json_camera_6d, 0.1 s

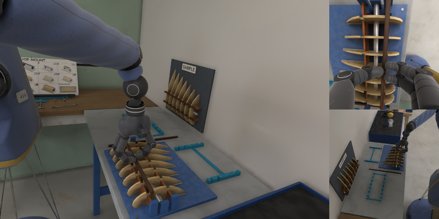R -106 173 706, -7 92 38, -90 11 -42, 3, tips 0 -13 159, 15 12 161, -15 12 160. Base. Camera 497, 11 -94 -32
{"arm": {"position": [-0.106, 0.173, 0.706], "rotation": [0.429, 0.374, -0.822, -0.901, 0.111, -0.419], "gripper": 0.003, "thumb": [0.000, -0.013, 0.159], "index": [0.015, 0.012, 0.161], "middle": [-0.015, 0.012, 0.160]}, "base": [0.000, 0.000, 0.000]}

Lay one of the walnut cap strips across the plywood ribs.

{"arm": {"position": [-0.106, 0.183, 0.707], "rotation": [0.441, 0.365, -0.820, -0.895, 0.113, -0.431], "gripper": 0.001, "thumb": [0.000, -0.004, 0.153], "index": [0.015, 0.003, 0.156], "middle": [-0.015, 0.005, 0.156]}, "base": [0.000, 0.000, 0.000]}
